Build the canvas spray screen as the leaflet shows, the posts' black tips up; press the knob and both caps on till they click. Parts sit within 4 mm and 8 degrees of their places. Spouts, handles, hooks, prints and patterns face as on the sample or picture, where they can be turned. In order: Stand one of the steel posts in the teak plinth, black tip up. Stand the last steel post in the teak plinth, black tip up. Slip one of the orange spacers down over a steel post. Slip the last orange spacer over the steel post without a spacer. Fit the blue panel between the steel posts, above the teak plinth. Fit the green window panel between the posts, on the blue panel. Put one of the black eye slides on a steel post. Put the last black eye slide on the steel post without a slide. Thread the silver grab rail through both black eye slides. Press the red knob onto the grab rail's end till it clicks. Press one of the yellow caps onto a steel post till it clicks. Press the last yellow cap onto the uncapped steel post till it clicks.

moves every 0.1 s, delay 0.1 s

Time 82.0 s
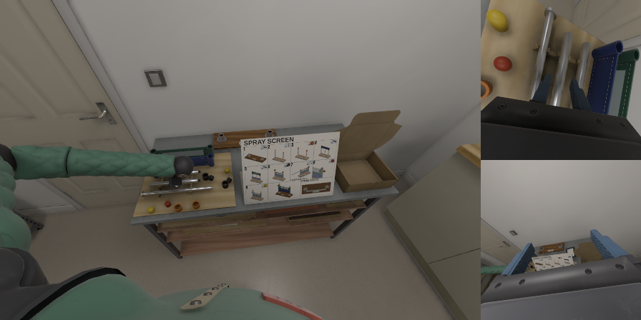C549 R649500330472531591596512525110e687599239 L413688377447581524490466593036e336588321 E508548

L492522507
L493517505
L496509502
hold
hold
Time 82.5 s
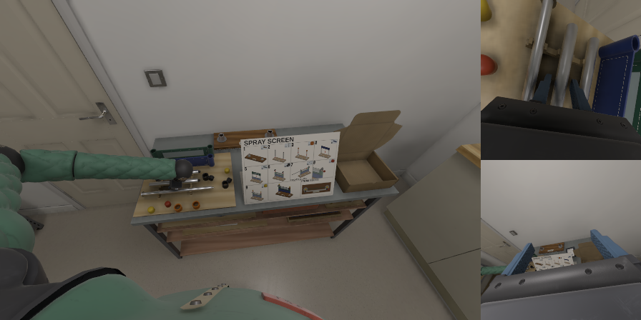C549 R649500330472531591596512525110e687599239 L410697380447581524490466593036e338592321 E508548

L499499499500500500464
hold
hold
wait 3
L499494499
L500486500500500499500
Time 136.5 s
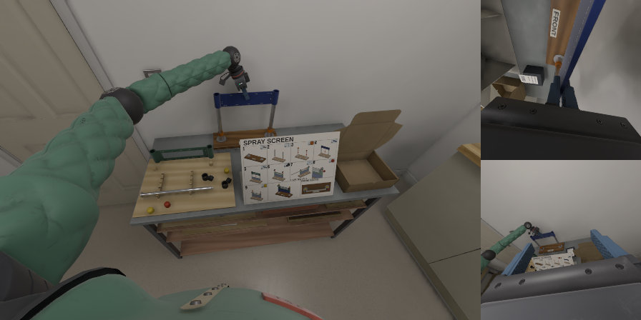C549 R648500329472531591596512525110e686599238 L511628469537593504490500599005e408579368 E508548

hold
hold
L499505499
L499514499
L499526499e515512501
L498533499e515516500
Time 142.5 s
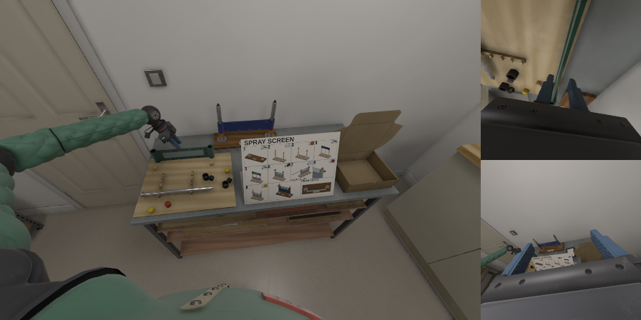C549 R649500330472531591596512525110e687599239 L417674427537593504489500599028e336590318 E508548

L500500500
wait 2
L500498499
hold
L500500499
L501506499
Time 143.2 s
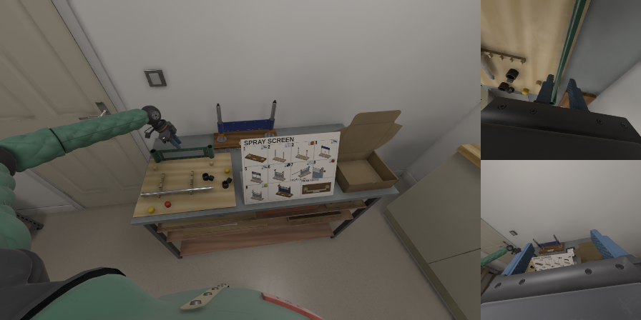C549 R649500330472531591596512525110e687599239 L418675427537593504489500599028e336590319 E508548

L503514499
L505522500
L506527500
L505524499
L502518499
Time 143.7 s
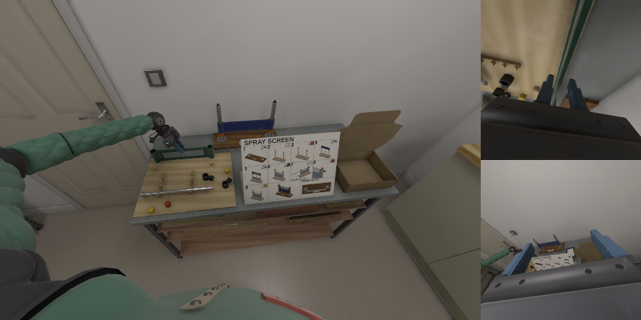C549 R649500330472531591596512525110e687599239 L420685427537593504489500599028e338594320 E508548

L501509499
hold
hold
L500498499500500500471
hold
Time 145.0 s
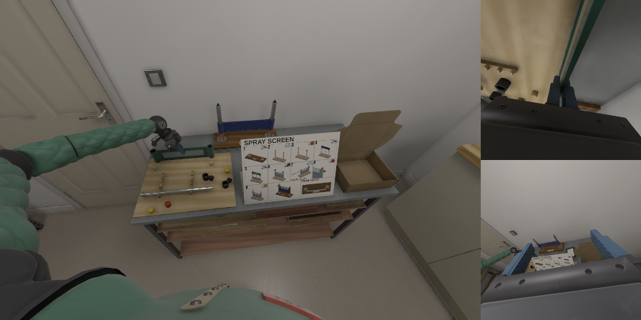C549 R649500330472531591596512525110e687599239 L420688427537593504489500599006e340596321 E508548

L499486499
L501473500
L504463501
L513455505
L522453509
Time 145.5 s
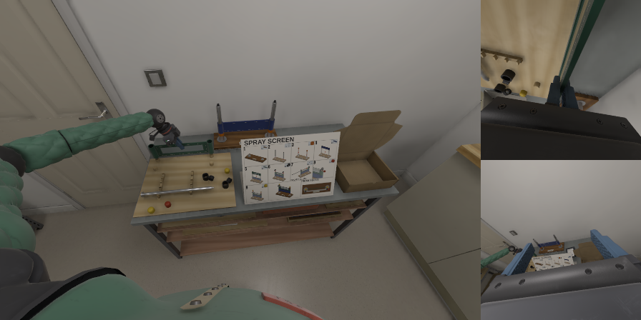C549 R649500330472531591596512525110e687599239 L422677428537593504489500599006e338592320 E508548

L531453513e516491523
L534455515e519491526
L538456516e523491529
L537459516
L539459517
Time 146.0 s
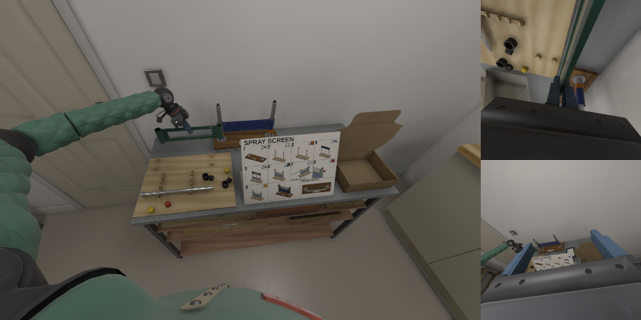C549 R649500330472531591596512525110e687599239 L440652436537593504489500599006e346586332 E508548

L537461517
L537461517
L538460517
L538460518e534489530
L538461518e536488530
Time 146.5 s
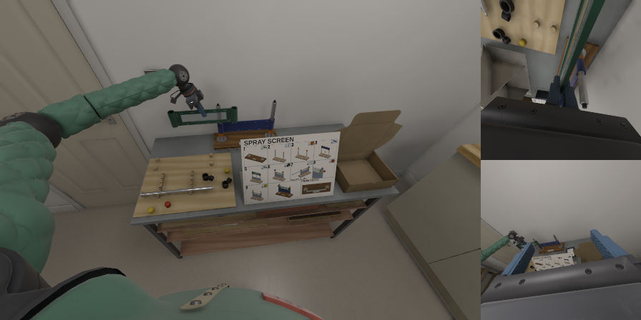C549 R649500329472531591596512525110e687599238 L458635444537593504489500599006e356583342 E508548

L537461518e538488530
L538461517e540488529
L539461518e543487529
L541464518e545486528
L544472519
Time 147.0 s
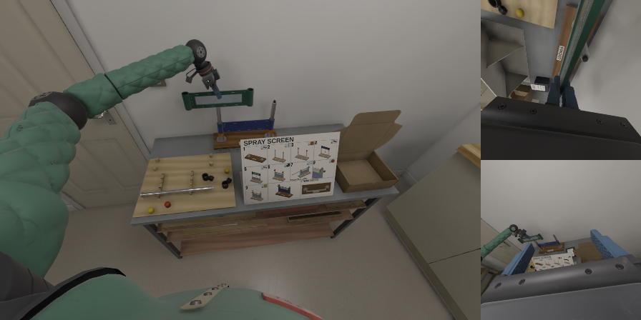C549 R649500329472531591596512525110e687599238 L478616454537593504489500599006e372575355 E508548

L547477521
L549486522
L549493522501501500500
L546507520e561501520
L537518516e552505514
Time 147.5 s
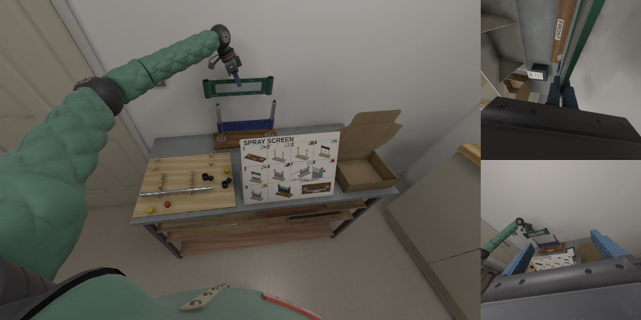C549 R648500329472531591596512525110e687599238 L503608465537593503490500600006e396570367 E508548

L521521509e536510508
L507519503e522511504
L498511500e513507502
hold
hold
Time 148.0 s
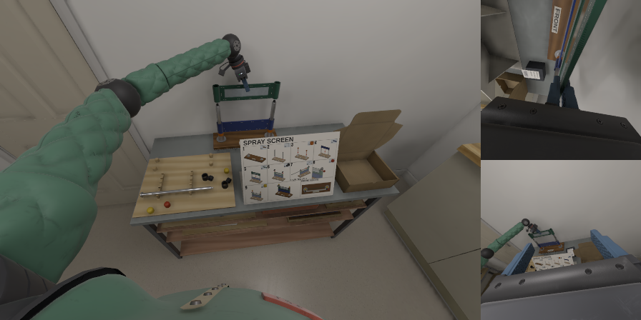C549 R648500329472531591596512525110e686598238 L511617469537593504490500599006e407573369 E508548

hold
L499503499
L499507498
L498511498
L498513499
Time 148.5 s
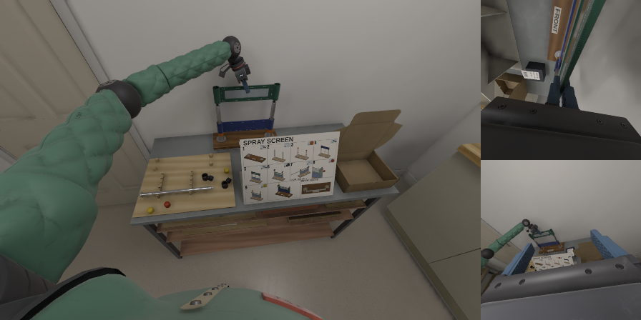C549 R648500329472531591596512525110e686599238 L511619469537593504490500599006e408574369 E508548

L497513499
L498511498
L499506498
hold
hold
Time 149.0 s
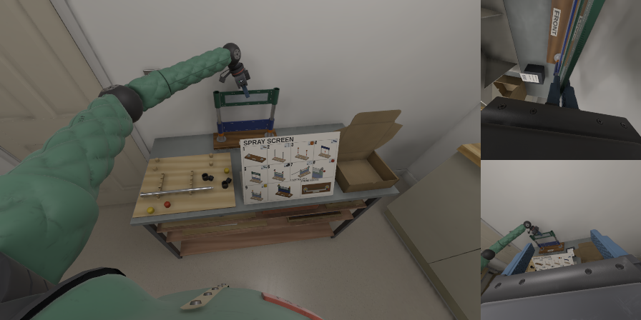C549 R648500329472531591596512525110e687599238 L511625469537593504490500599006e408577369 E508548

hold
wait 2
L498498499
L497498499
hold
hold
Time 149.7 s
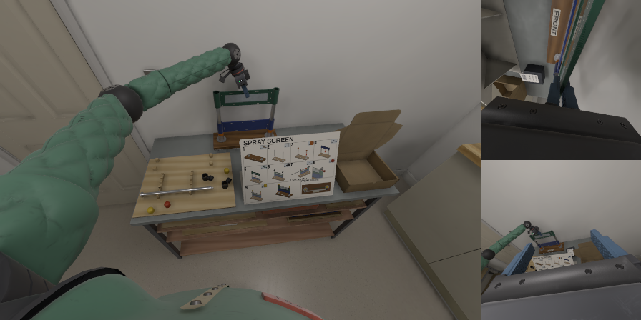C549 R648500329472531591596512525110e686599238 L511625469537593504490500599006e408577369 E508548

hold
L499505498
L499513498
L499524499
L499531499e515515501
L499536498e515516500
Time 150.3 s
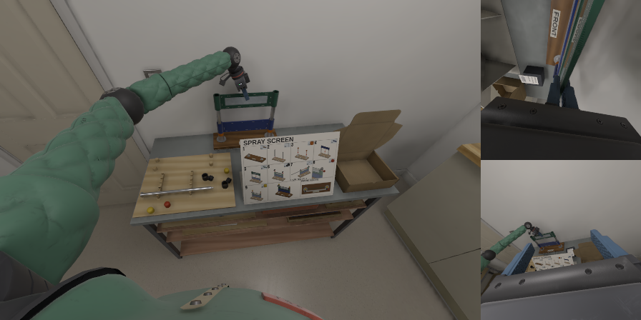C549 R648500329472531591596512525110e686599238 L511630469537593504490500599006e408580369 E508548

L498535499e516517500
L498531499e516518499
L498527498e516516500
L498518499e515511501
L498512499500499500526e514507501
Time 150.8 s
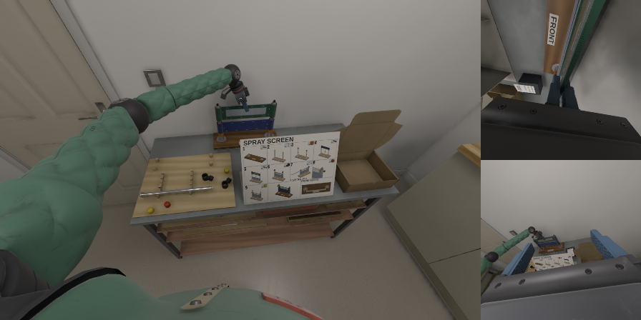C549 R648500329472531591596512525110e686599238 L511648468537593504490500600006e410587367 E508548

L499506499
hold
hold
hold
hold
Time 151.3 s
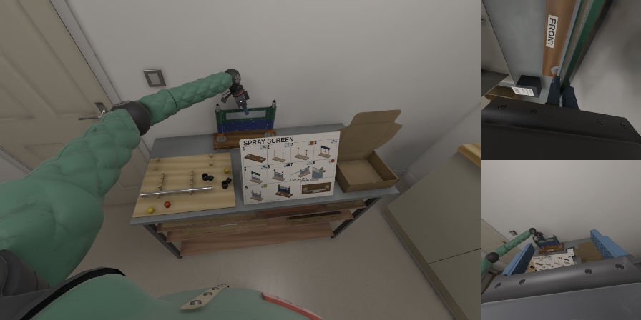C549 R648500329472531591596512525110e686599238 L511651469537593504489500599006e410589367 E508548

hold
hold
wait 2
L498493498
L498485498
L498474499
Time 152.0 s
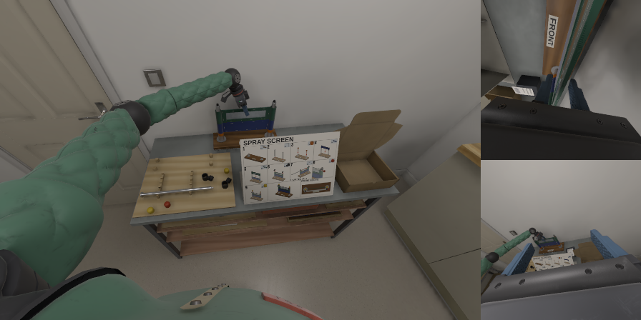C549 R648500329472531591596512525110e686599238 L511650468537593504489500599032e410589367 E508548

L498467497500501500500
L492462488501504504500
L485462476502507509516e488475502
L476473463503509512500
L470486453503509512500
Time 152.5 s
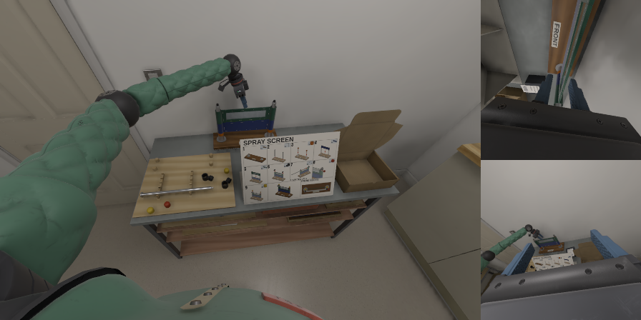C549 R648500329472531591596512525110e686598238 L507634462529596504496497600032e404580367 E508548

L468501450502509512500
L468509450502510513500e471496489
L469517452502510513500e475496490
L469523454503510513500
L470527454503510513500
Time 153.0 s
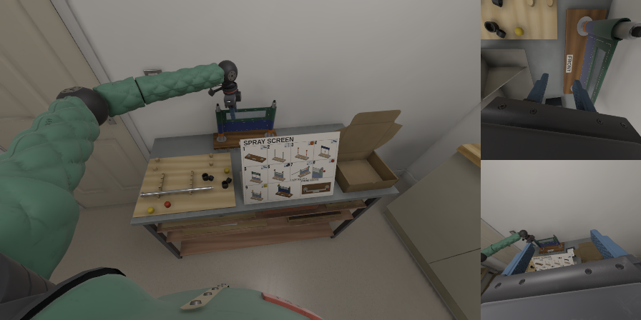C549 R648500329472531591596512525110e687599238 L492637439509599507513492599048e385575362 E508548

L471527454502509513500
L471527454502509513500
L471527455503510513500e485503491
L472527457503510512500e487502492
L472529457503509512500
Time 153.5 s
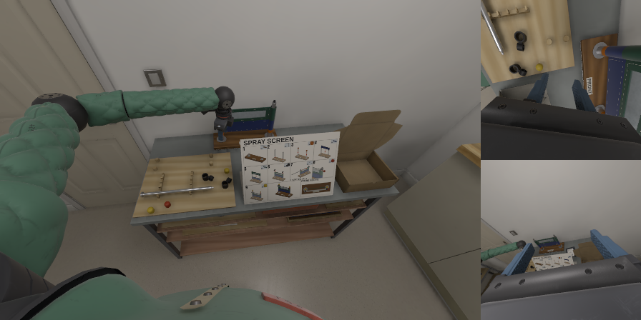C549 R648500329472531591596512525110e687599238 L478651416488598513532492594048e372576355 E508548

L472532458503509513500
L473532460503509513500
L473534461502510513500
L474535464502509512500e497510496
L475538469503509512500
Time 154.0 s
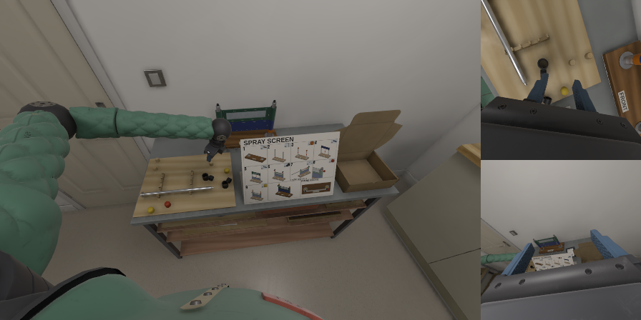C549 R648500330472531591596512525110e687599239 L463670395468592522550496587048e364580349 E508548

L477538478503508511500
L483532487502506508500
L490524495501503505500
L496511500
hold
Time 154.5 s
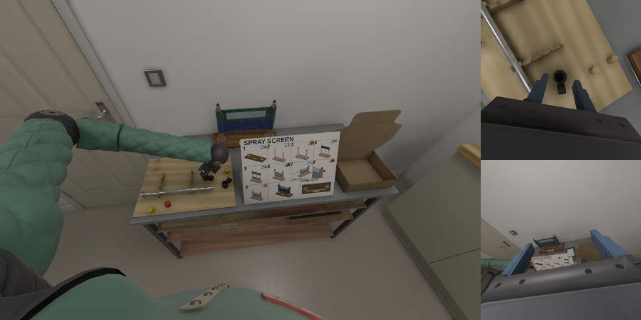C549 R649500330472531591596512525110e687599239 L456684389459587529557500582048e365585348 E508548

hold
hold
L497506500
L495515502500501500500
L494524503
L494526504e508510502
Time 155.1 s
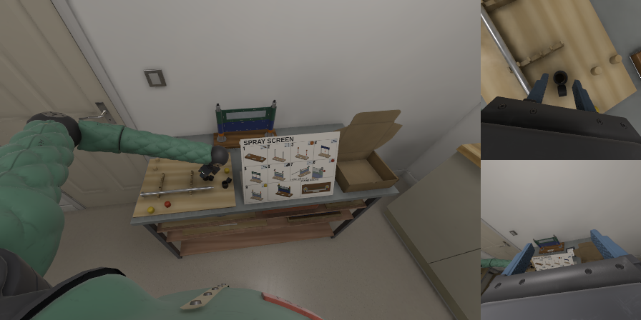C549 R648500330472531591596512525110e687599239 L455687390459587528558500582048e365587348 E508548

L494524503
L495518502
L496510500
L498502500
hold
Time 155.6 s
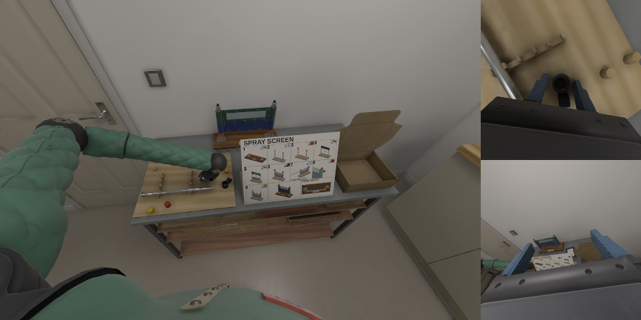C549 R648501330472531591596512525110e687599239 L453698391459587529558501581048e367591348 E508548

L499499499500500500460
L499499499500500500460
L499499500500500500460
L499499500500500499460
hold
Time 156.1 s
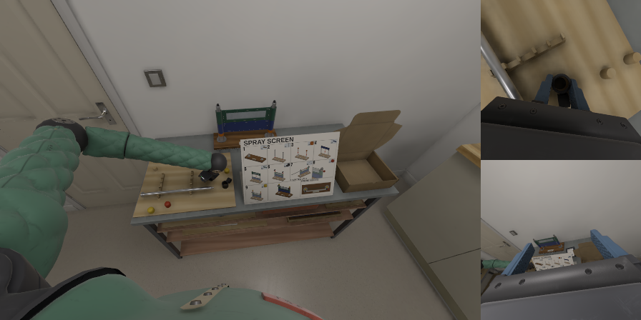C549 R648500330472531591596512525110e687599239 L453699391459587529558501581032e367591348 E508548

hold
hold
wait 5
L500494499
L500485500500501500500
L504469505500505500500
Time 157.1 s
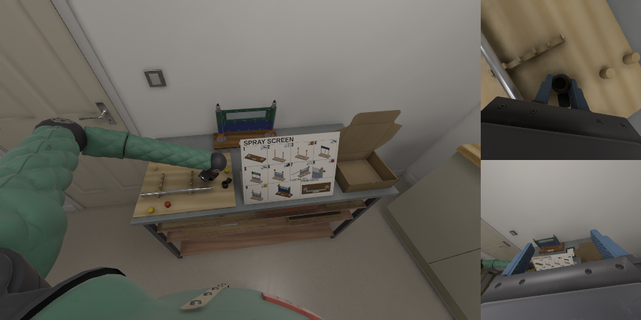C549 R648500330472531591596512525110e687599239 L453697391460587529558500581032e366591348 E508548

L508456510500508500500
L515450518500511500500e505473511
L520451524500512500500
L525454529500513500500
L527455532501513500500
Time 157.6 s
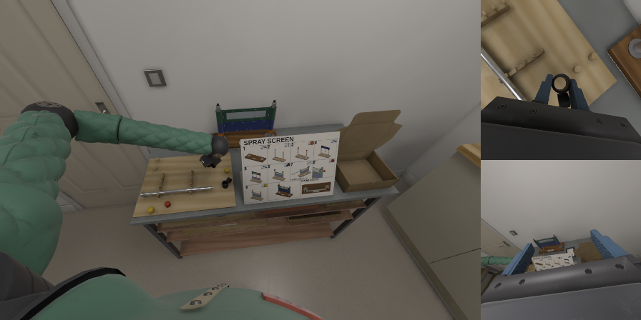C549 R649500330472531591596512525110e687599239 L460676400465587535571500571032e366580351 E508548

L528457534501513500500
L528460533500513500500e522480516
L532461534500513499500e525480517
L534465532500513499500e527481517
L537466532500513500500e529485517
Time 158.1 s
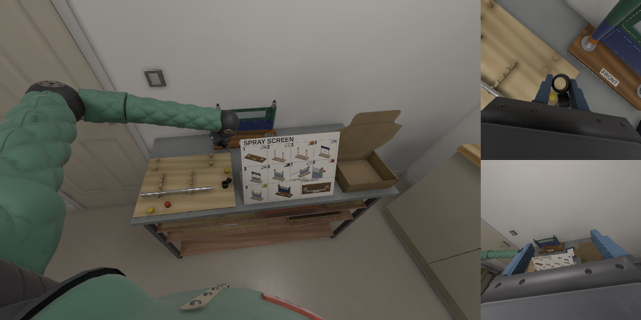C549 R648500329472531591596512525110e687599238 L476656417474587542585500552032e374569357 E508548

L537467532501513500500e532486517
L538466531501513499500
L538465530500513499500
L537463530500513500500
L536463530501513500500
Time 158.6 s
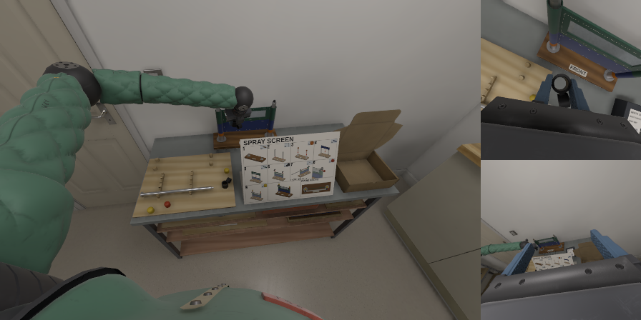C549 R648500329472531591596512525110e687598238 L497637435485587547596501529032e390558365 E508548

L538464530501513499500
L539468530500513499500
L540473531500513500500e543491513
L543476533501513500500
L544482534501513500500
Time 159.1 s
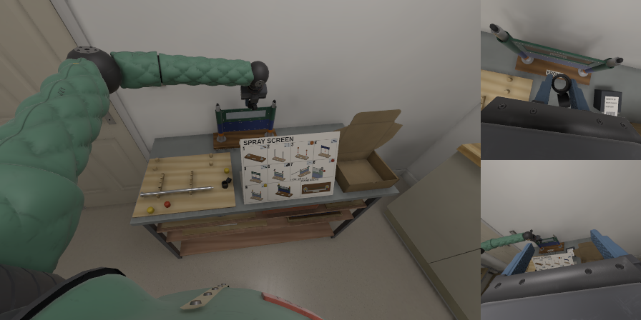C549 R648500329472531591596512525110e687598238 L516623449495587549600500509032e402552370 E508548

L546486534501514499500
L546492534500513499500
L545497534500513499500
L542508532501513500500e560517506
L536516527501512499500e554518503
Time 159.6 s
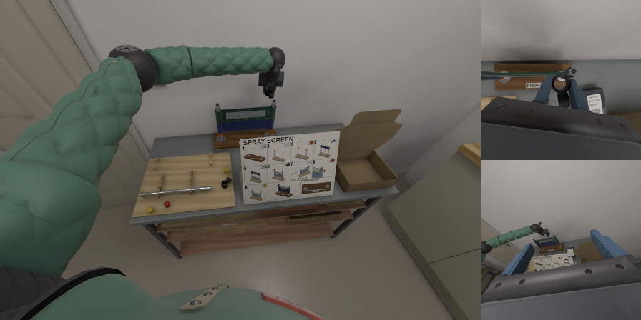C549 R648500329472531591596512525110e686598238 L542620469508587548599500483032e430554374 E508548

L523520517501508499500e541519501
L508519506501504499500e525521501
L499511500e516515501
Le512511500
L499497499500500500500
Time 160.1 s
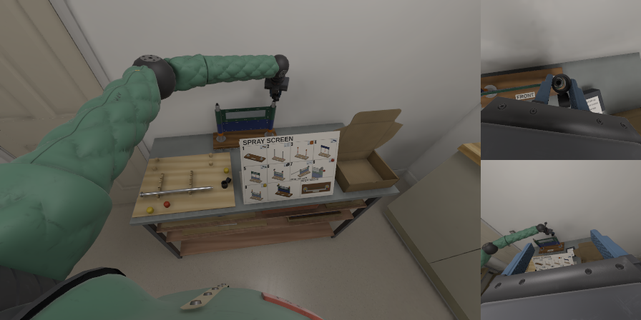C549 R647500329472531591596512525110e686598238 L548627473512587548597500476032e437559374 E508548

L499500498
hold
L499503499
L499506499500501500500
L498509498
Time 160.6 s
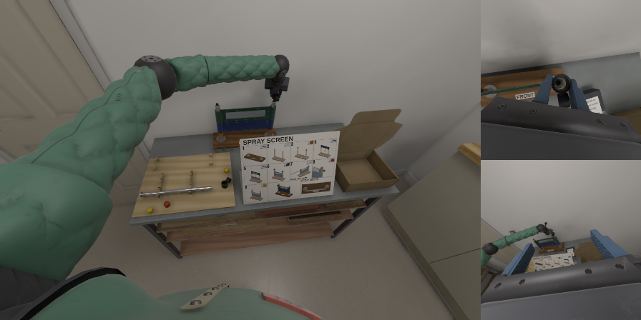C549 R648500329472531591596512525110e686597238 L548628474512587548597500475032e437559374 E508548

L498511498
L498514498
L499515499
L499514499
L499513499
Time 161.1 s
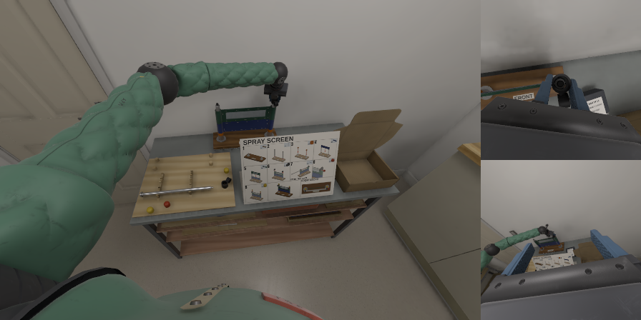C549 R648499329472531591596512525110e686597238 L548635474513587548597500475032e438563374 E508548

L498511498
L498509498500500500518e515508499
L498504499
L499500499
hold
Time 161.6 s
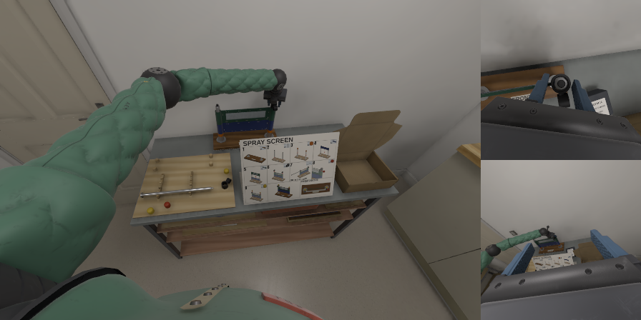C549 R647501329472531591596512525110e686599238 L548642473512587548597500475050e439567374 E508548

hold
hold
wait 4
L498497498
hold
hold
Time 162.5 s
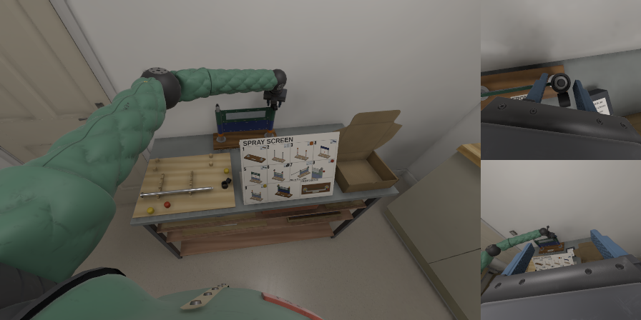C549 R647501329472531591596512525110e686599238 L548641473512587548597500475050e439567374 E508548

hold
L498493496
L496487492
L494476486500499500500
L490470478499497499500
L479473468496492499500
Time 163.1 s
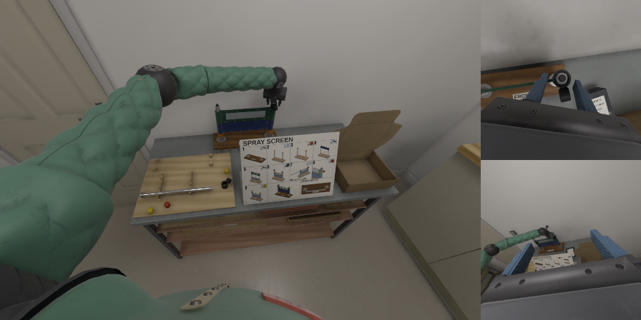C549 R647501329472531591596512525110e686599238 L547635469512587548597500476050e433562374 E508548

L466483460494488498527e469489498
L459493458494486498500
L456500457493485498500
L455507456493485498500
L455508458493485497500
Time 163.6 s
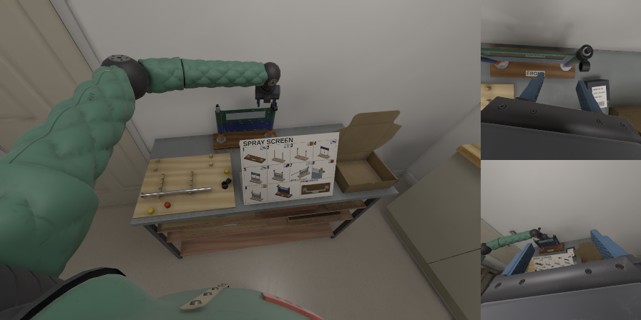C549 R647501329472531591596512525110e686599238 L531630452506590542600496495074e415559373 E508548

L454511459493485497500e464506491
L454513460492485498500
L455515460492485498500
L454516460493485498500
L454519459493485498500
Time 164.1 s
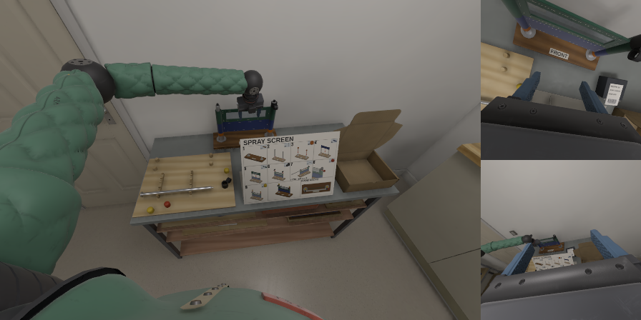C549 R648500329472531591596512525110e687598238 L510634432500595533597492521077e393559367 E508548

L457520460493485498500
L458522460493485498500e469513484
L460524460493485497500e470512483
L464527460493486497500
L469531459493486498500
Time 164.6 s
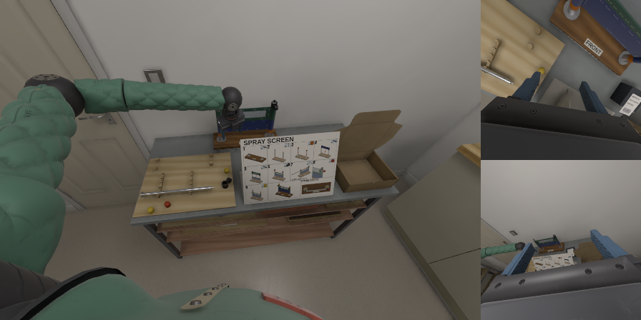C549 R648500329472531591596512525110e687599238 L487647411498598520587492549077e370567355 E508548

L475536458493485498500
L483537459493485498500
L494540458493485498500
L504541460493486498500e504526498
L511544465494486497500e512527502
